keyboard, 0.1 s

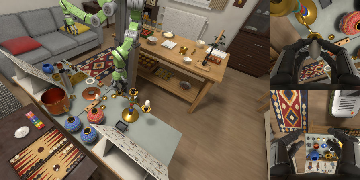R -591 601 1316, 0 100 0, 87 0 -50, 65, tips 18 -40 146, 18 40 146, -18 40 146, -18 -40 146. L -48 634 622, 0 100 0, -90 0 -43, 11, tips 19 13 146, 18 -15 146, -18 -16 146, -18 14 146. Base. Camera 883, 7 72 69, 100 -10 0

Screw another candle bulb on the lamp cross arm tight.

L> z3 thumb 0 2 0 index 0 -1 1 middle 0 -2 0 ring 0 2 0
